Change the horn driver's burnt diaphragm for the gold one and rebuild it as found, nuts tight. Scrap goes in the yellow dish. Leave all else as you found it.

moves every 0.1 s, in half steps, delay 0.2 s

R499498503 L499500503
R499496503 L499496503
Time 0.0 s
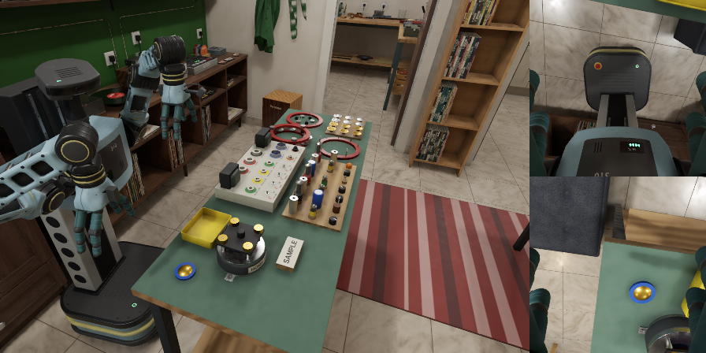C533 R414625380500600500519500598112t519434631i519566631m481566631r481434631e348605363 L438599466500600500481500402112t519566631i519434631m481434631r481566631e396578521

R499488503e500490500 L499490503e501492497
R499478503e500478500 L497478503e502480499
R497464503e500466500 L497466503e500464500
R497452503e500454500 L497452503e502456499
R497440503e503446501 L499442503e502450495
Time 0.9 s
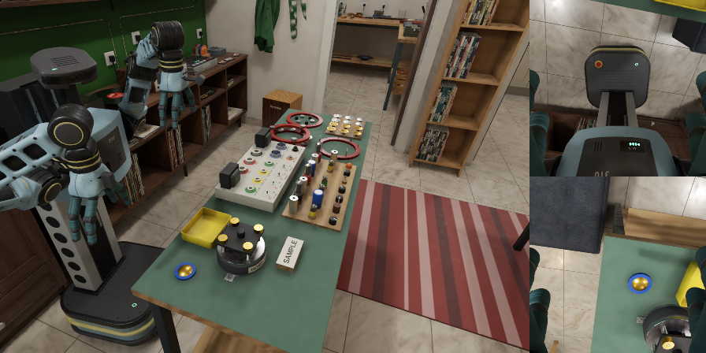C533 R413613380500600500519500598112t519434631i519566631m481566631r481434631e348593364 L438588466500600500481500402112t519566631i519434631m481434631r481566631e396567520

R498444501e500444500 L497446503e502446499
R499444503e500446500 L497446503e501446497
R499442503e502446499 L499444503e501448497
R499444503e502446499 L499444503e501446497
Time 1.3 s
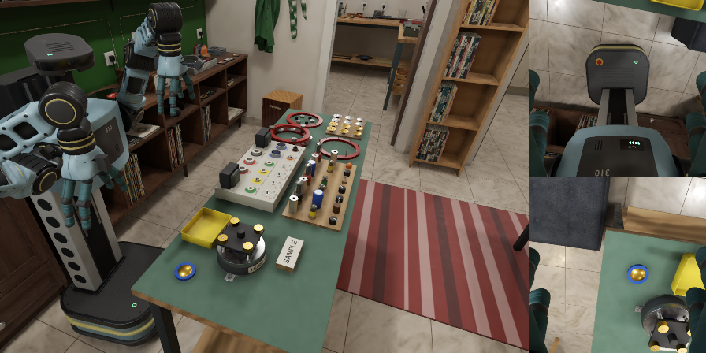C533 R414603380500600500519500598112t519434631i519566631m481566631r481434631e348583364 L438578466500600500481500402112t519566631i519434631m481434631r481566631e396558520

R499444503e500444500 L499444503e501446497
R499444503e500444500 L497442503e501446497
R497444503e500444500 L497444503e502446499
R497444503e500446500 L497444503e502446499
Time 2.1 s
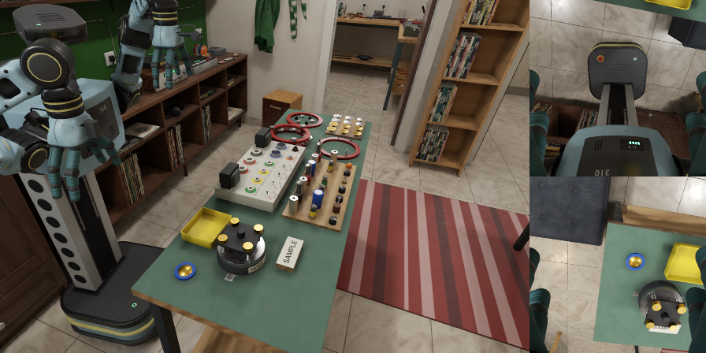C533 R413585380500600500519500598112t519434631i519566631m481566631r481434631e348565364 L438560466500600500481500402112t519566631i519434631m481434631r481566631e396539520

R499442503e500442500 L497442503e501444497
R497442503e500442500 L497442503e501444497
R497444503e500444500 L497444503e500444500
R499450503e499448498 L499452503e499442504
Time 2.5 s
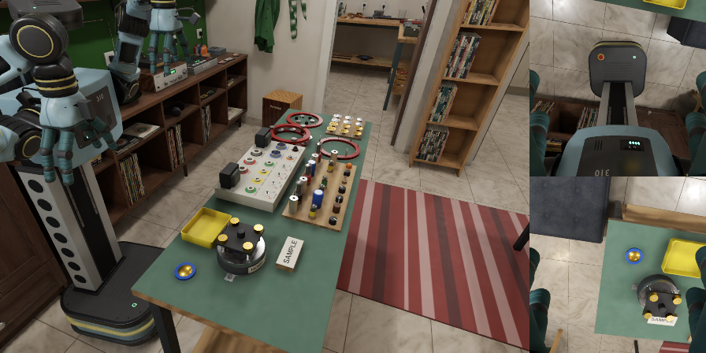C533 R414576380500600500519500598112t519434631i519566631m481566631r481434631e348556364 L438550466500600500481500402112t519566631i519434631m481434631r481566631e396530520

R499460503e499456496 L499462504e500446506
R499472503e499470498 L499474504e500462506
hold
hold
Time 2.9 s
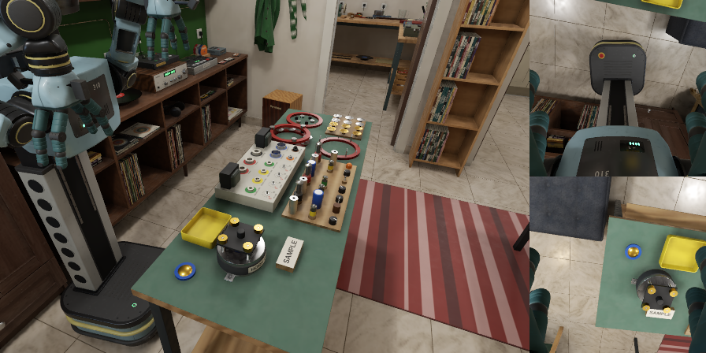C533 R414568380500600500519500598112t519434631i519566631m481566631r481434631e348548363 L438543466500600500481500402112t519566631i519434631m481434631r481566631e396521521

hold
hold
L497498503 B505500500
B515501501
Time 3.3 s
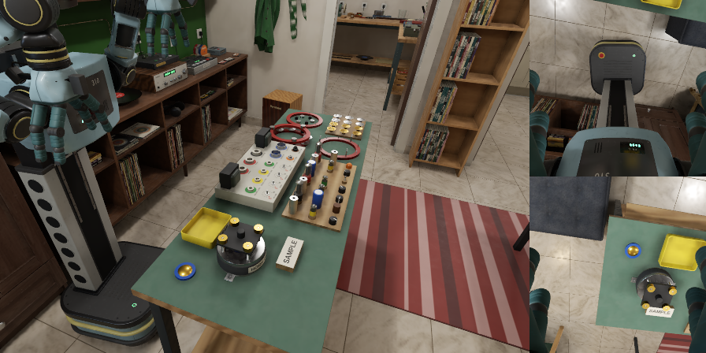C533 R414567380500600500519500598112t519434631i519566631m481566631r481434631e348547363 L438542466500600500481500402112t519566631i519434631m481434631r481566631e396520521

B529503501
B540504502
B547504502
B548504502
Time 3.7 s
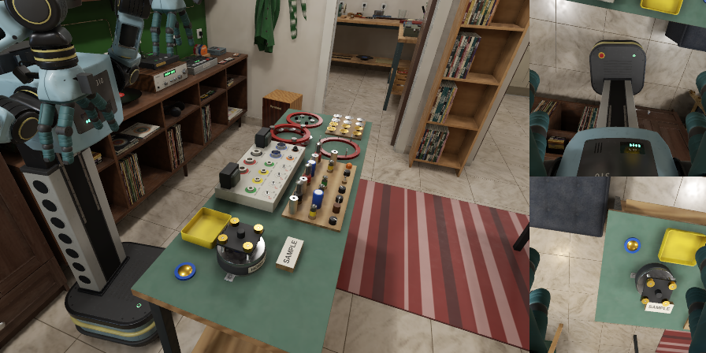C533 R422567379500600500519500598112t519434631i519566631m481566631r481434631e359547362 L446541466501600500481500402112t519566631i519434631m481434631r481566631e406520520

B543504501
B533503501
B520501501
hold
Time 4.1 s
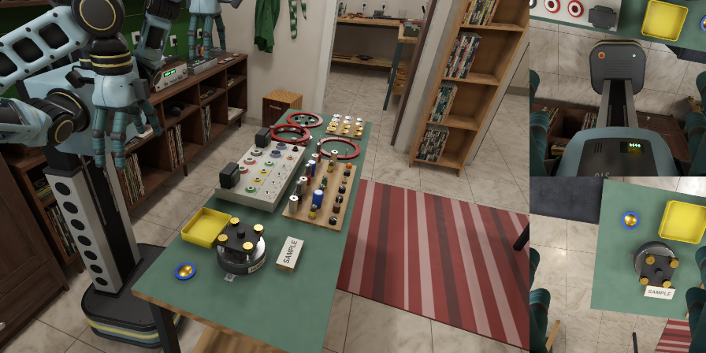C533 R443568378499600500518500598112t519434631i519566631m481566631r481434631e376548361 L467542464499600500482500402112t519566631i519434631m481434631r481566631e423520519

hold
hold
hold
hold
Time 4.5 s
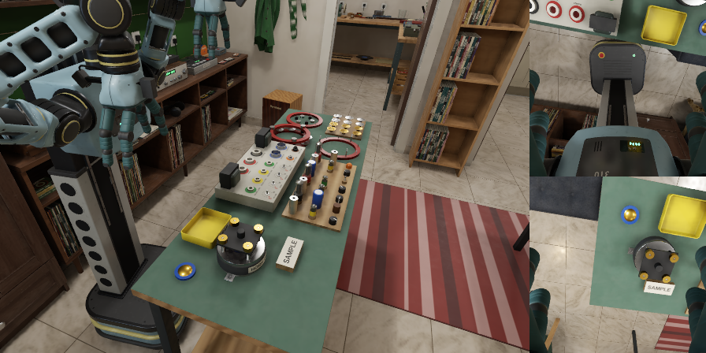C533 R443567378500600500518500598112t519434631i519566631m481566631r481434631e378548360 L466541464500600500482500402112t519566631i519434631m481434631r481566631e424520519

hold
hold
hold
hold
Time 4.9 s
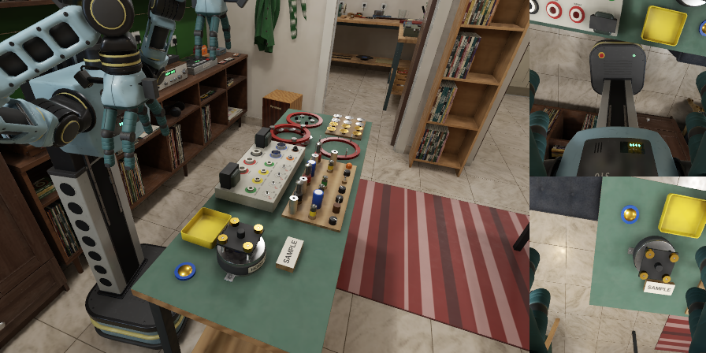C533 R444567378500600500518500598112t519434631i519566631m481566631r481434631e378547360 L468542464500600500482500402112t519566631i519434631m481434631r481566631e425520519

hold
hold
hold
hold
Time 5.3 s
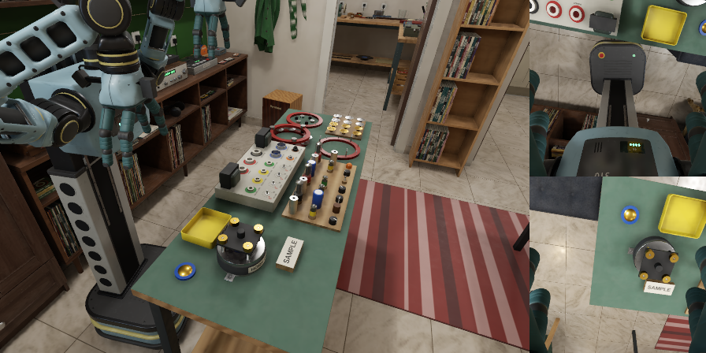C533 R444567378500600500518500598112t519434631i519566631m481566631r481434631e378547360 L467542464500600500482500402112t519566631i519434631m481434631r481566631e425520519

R515510514500498500500t500511500i500490500m500490500r500510500e517502500
R536526525500496500500t500512500i500488500m500488500r500512500e531500504
R560552538500494500500t500511500i500489500m500489500r500511500
R573574544500492500500t500510499i500490499m500490499r500510499
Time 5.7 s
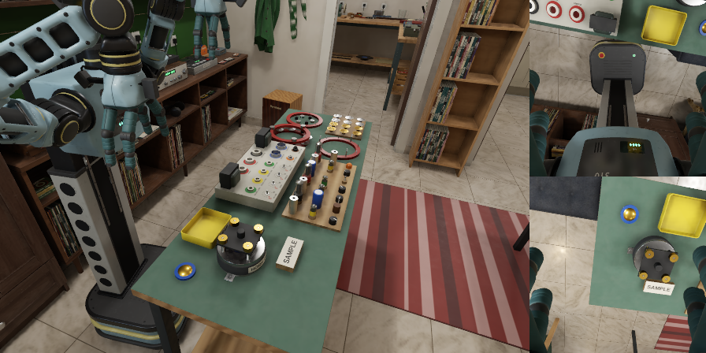C533 R446569379500600500517500598099t519443632i519558632m481558632r481442632e380547360 L467542464500600500482500402112t519566631i519434631m481434631r481566631e425520519

R579592549499490498500t500511500i500489500m500489500r500511500
R579600549499490498500t500511500i500489500m500489500r500511500
R577606549501490497500t500504500i500494500m500494500r500506500
R576608548501490497500t500515499i500476498m500476498r500524498
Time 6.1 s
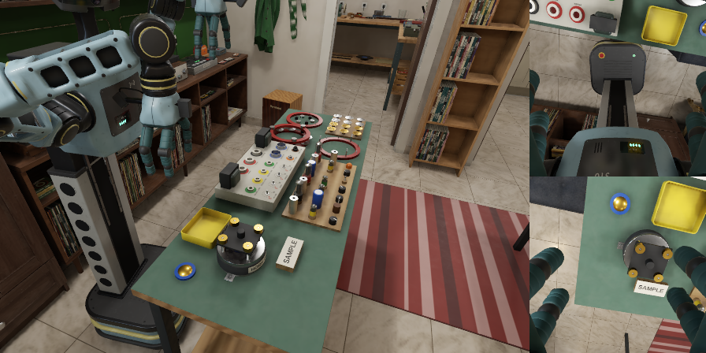C533 R459582386499600500513500599074t519456631i519546631m481546631r481454631e389547362 L467542464500600500482500402112t519566631i519434631m481434631r481566631e425520519

R576610548501490497500t500504500i500495500m500495500r500505500
R573612546501490497500t500515498i500477496m500477496r500523496e571512528
R570614543499490498500t500494500i500508500m500508500r500492500e573516532
R565616541499490498500e571522532
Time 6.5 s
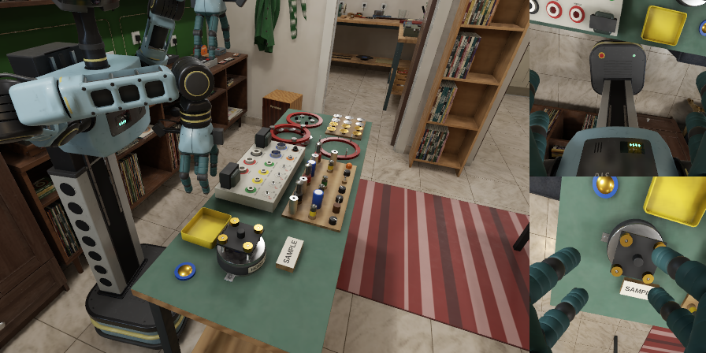C533 R471600393499600500507500600050t519466631i519532631m481532631r481468631e400549366 L467542464500600500482500402112t519566631i519434631m481434631r481566631e425520519

R554610534499490498500e562530527
R539598527501492497500e550530521
R522566515501494496500
R510534509
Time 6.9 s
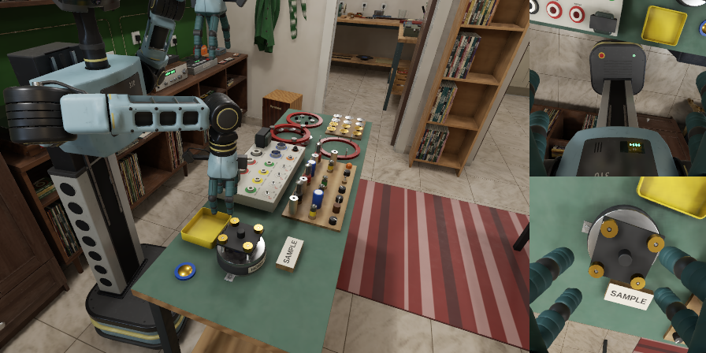C533 R481618399498600500502500600064t519459631i519540631m481540631r481460631e411553371 L467542464500600500482500402112t519566631i519434631m481434631r481566631e424520519

hold
hold
hold
hold
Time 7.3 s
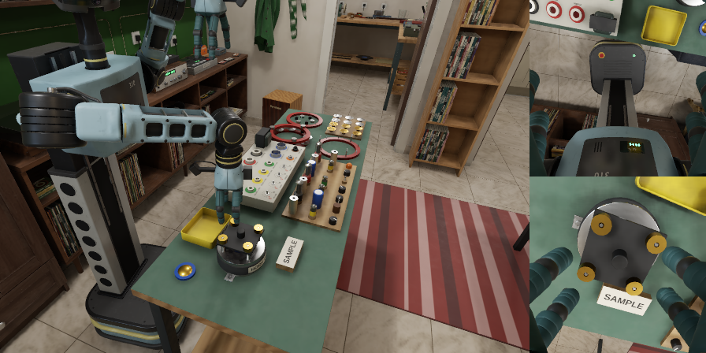C533 R482623400500600500500500600065t519459631i519541631m481541631r481459631e413554371 L467542464500600500482500402112t519566631i519434631m481434631r481566631e424520519

R498498501
hold
R496496501
hold
R497496503
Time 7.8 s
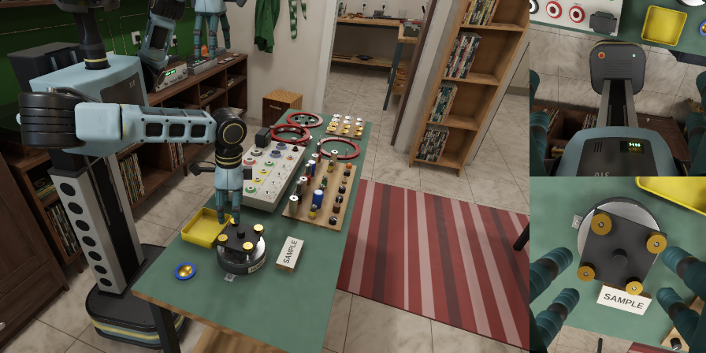C533 R483623399500600500500500600065t519459631i519541631m481541631r481459631e412554371 L467542464500600500482500402112t519566631i519434631m481434631r481566631e425520519

hold
hold
R504498518t500512500i500488500m500488500r500512500
R511502532
R520524550t500512500i500488500m500488500r500512500
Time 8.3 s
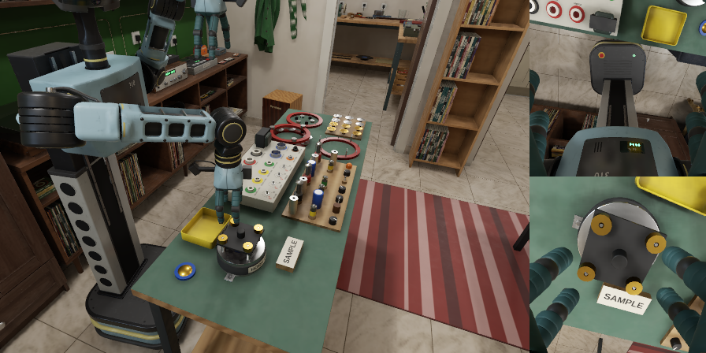C533 R482623399500600500500500600065t519459631i519540631m481540631r481460631e413554371 L467542464500600500482500402112t519566631i519434631m481434631r481566631e425520519

R524552562t500504499i500493499m500493499r500507499
R523576560t500515496i500477493m500477493r500523493
R519584548t500506499i500492498m500492498r500508498
R511578530t500514497i500481494m500481494r500519494
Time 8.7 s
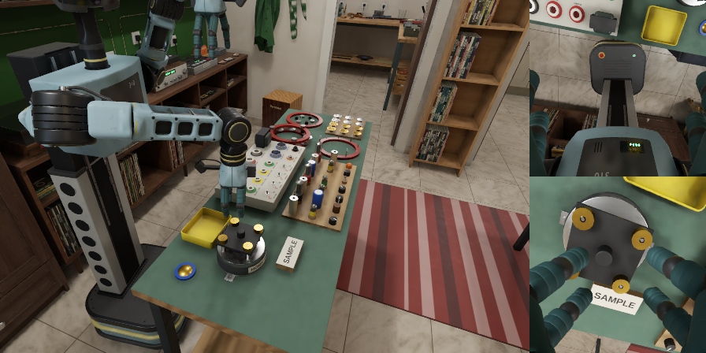C533 R486627407500600500500500600038t519473631i519527631m481527631r481473631e419556376 L467542464500600500482500402112t519566631i519434631m481434631r481566631e425520519

R503564516t500494502i500509503m500509503r500491503
R498544507
R498528501
R498518501
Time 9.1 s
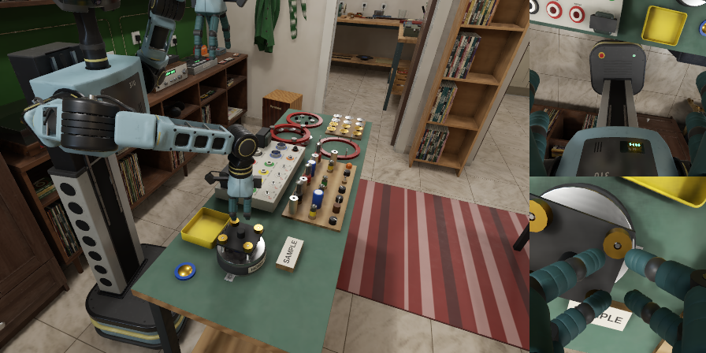C533 R488640412500600500500500600020t519480630i519516629m481516629r481484629e424560379 L467542464500600500482500402112t519566631i519434631m481434631r481566631e424520519

R498512501
hold
Ri500501500m500501500r500499500
hold
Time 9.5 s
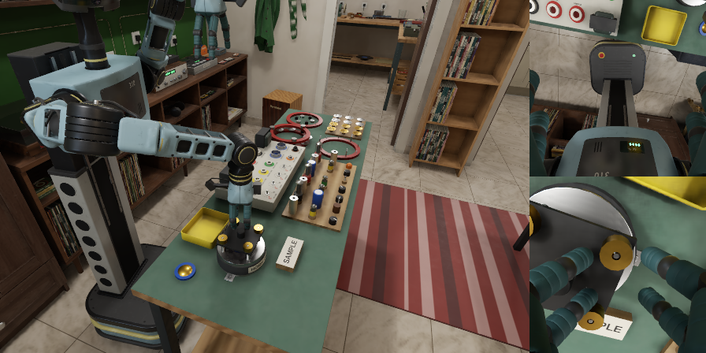C533 R488643412500600500500500600035t519474631i519525631m481525631r481475631e424562379 L467542464500600500482500402112t519566631i519434631m481434631r481566631e425520519

Rt500505500i500494500m500494500r500506500
Rt500503499i500495499m500495499r500505499
Rt500513496i500479493m500479493r500521493
Rt500504500i500496500m500496500r500504500
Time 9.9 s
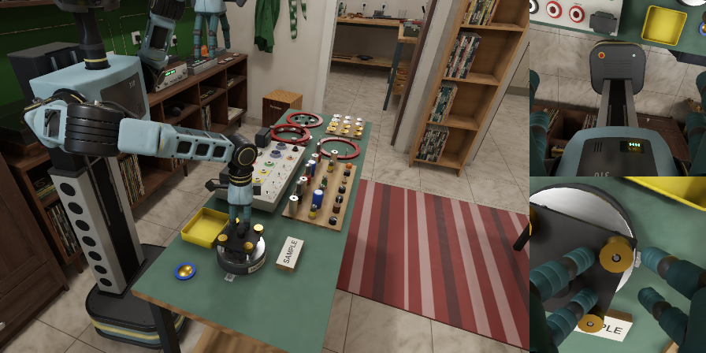C533 R488644412500600500500500600029t519477631i519522631m481522631r481478631e424562379 L467542464500600500482500402112t519566631i519434631m481434631r481566631e425520519

Ri500502502m500499502r500501502
Rt500504499i500492498m500496499r500504499
Rt500517493i500473487m500476488r500524488
R499500503t500527486i500460473m500462474r500538474
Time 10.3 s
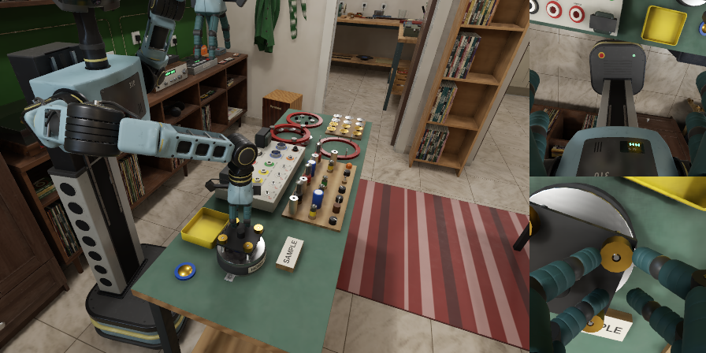C533 R488643412500600500500500600021t519481630i519518631m481515630r481485630e424562379 L467542464500600500482500402112t519566631i519434631m481434631r481566631e425520519

Rm500470478r500530478
Rt500526487i500462475m500473481r500527481
Rt500524488i500464477m500475483r500525483
Rt500523489i500465478m500476484r500524484
Rt500523490i500466480m500477485r500523485
Rt500522490
Ri500467481m500478486r500522486
Rt500521491i500468482m500479487r500521487
Rt500520491m500480487r500520487
R499498504i500469483m500480488r500520488
Rt500520492m500481488r500519488
Rt500519492i500470484
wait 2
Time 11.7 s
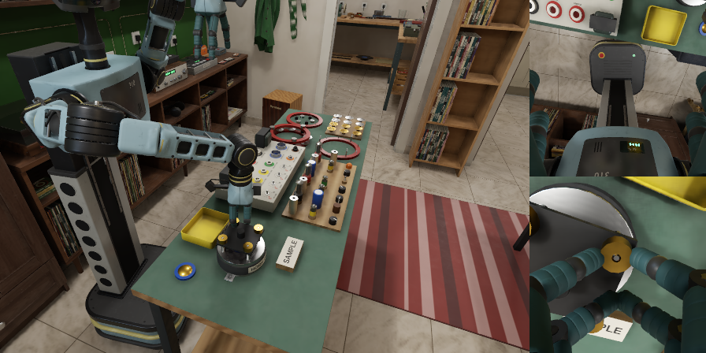C533 R488644412500600500500500600017t519483629i519515630m481505626r481495626e424562379 L467542464500600500482500402112t519566631i519434631m481434631r481566631e425520519

R498498505500484500500i500471485m500482489r500518489
R499498509500466500500
R496498514500436500500
R495498517498412501500
R492498520498384501500e503504503
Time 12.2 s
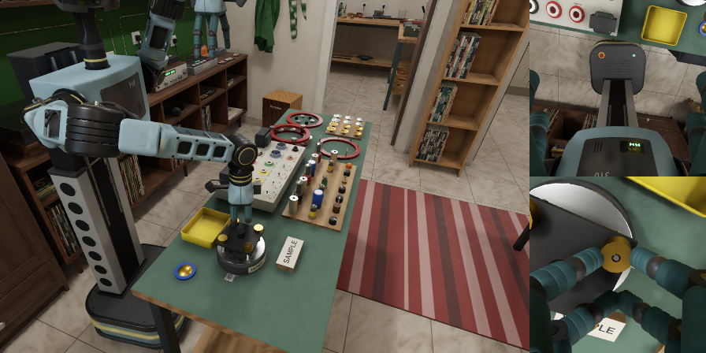C533 R488644413500600500485500599017t519483629i519515630m481505626r481495626e424562379 L467542464500600500482500402112t519566631i519434631m481434631r481566631e425520519

R486498522500364500500
R482498521500350500500t500518493i500472485m500483490r500517490
R478498516500346500500
R477498512500344500500
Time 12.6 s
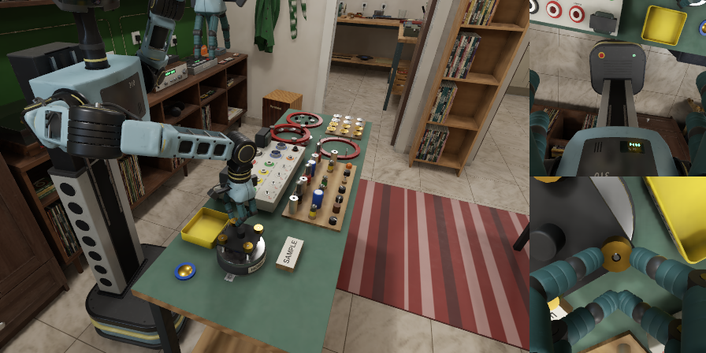C533 R486644415500600500424500565017t519483629i519516630m481505627r481495626e424563378 L467542464500600500482500402112t519566631i519434631m481434631r481566631e425520519

R475498507500342500500i500472486
R475498502500342500500e485506482
R475498496500342500500t500517493i500473486m500484491r500516491e485506482
R478498491500342500500t499515494i500473486m500485492r500515492e486504484
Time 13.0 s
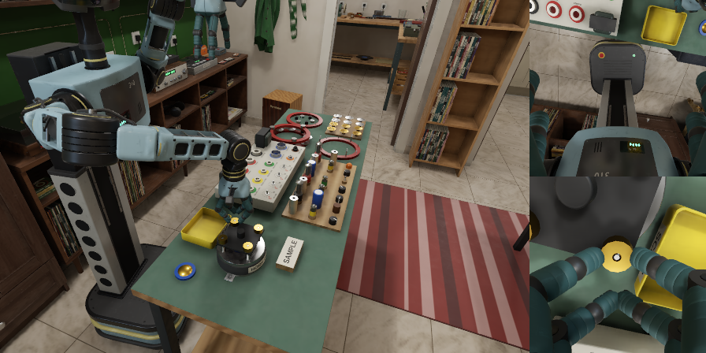C533 R482643416500600500402500483017t519483630i519516631m481505627r481495627e422565375 L467542464500600500482500402112t519566631i519434631m481434631r481566631e425520519

R481498488500342500500i500474487m500486492r500514492
R486498484500342500500t500514495m500486493r500514493
R489498481500342500500i500475488m500487493r500513493
R495498479500342500500t500513495
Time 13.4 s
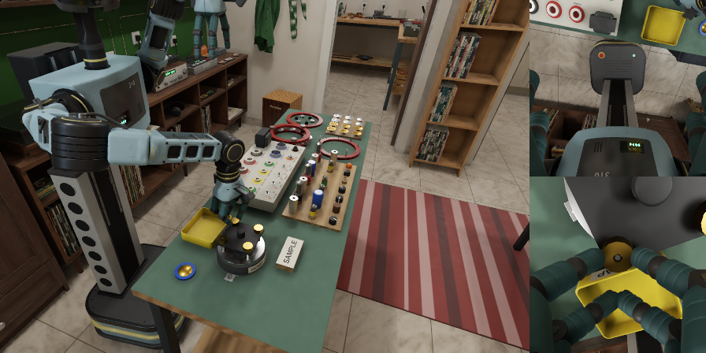C533 R479643414500600500451500413017t518484629i519517631m481505627r481495627e419566372 L467542464500600500482500402112t519566631i519434631m481434631r481566631e425520519

R501500478500342500500t500510496i500481492m500490495r500510495e490510489
R506500481500342500500t500504499i500493498m500497499r500503499e496506495
R509498484500358500500t500499500i500501500m500501500r500499500
R502498495500440500500t500497500i500503500m500503500r500497500
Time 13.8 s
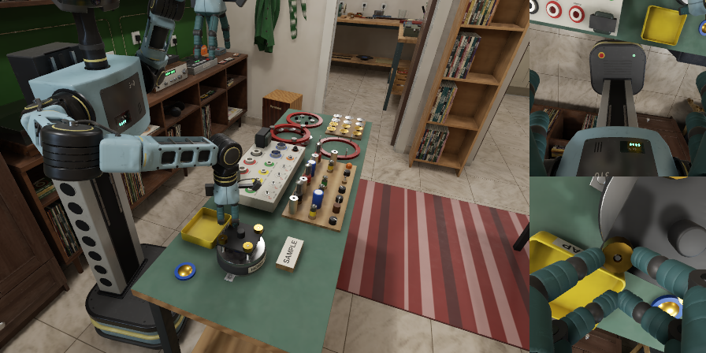C533 R479643410500600500537500407018t519483630i519517631m481506627r481494627e417568370 L467542464500600500482500402112t519566631i519434631m481434631r481566631e425520519

R496500508500536500500t500495500i500504500m500504500r500496500
R490500519500614500500
R490498525500646500500t500499500
R494498525500656500500m500509502r500491502e514490514
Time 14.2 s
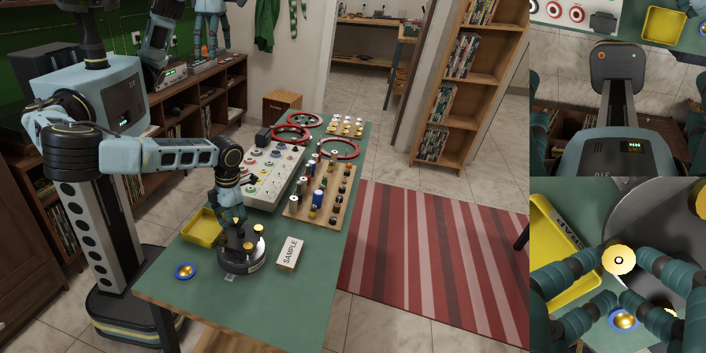C533 R479644410500600500543500410027t519479630i519522631m481510627r481490627e417568370 L468542464500600500482500402112t519566631i519434631m481434631r481566631e425520519

R499498528500656500500t500499501m500510503r500490503e517486519
R505500528500658500500m500509503r500490503e521486522
R513498525500658500500m500506502e518488521
R515498520500658500500m500504501r500496501e521490524
